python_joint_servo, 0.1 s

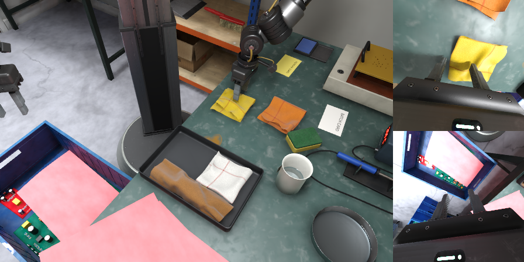R joints 65 64 -107 122 -55 -35 -38, 334 -383 209, 11 0 -99, 4 100 0, 45. L joints 23 50 -93 103 -24 -47 -25, 217 291 30, 6 -6 -100, 69 -72 9, 56. Torso joints 945. Base. Camera 898 -17 741, -60 13 -79, 21 98 0
right.servo_j([1.126, 1.117, -1.873, 2.133, -0.962, -0.607, -0.668])
right.gripper.move(0.045)
left.servo_j([0.393, 0.865, -1.626, 1.803, -0.423, -0.816, -0.437])
left.gripper.move(0.056)
torso.move(0.945)
base.move(0.000, 0.000, 0.000)

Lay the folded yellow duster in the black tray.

left.servo_j([0.383, 0.850, -1.632, 1.764, -0.394, -0.798, -0.462])
base.move(0.000, 0.000, -0.001)
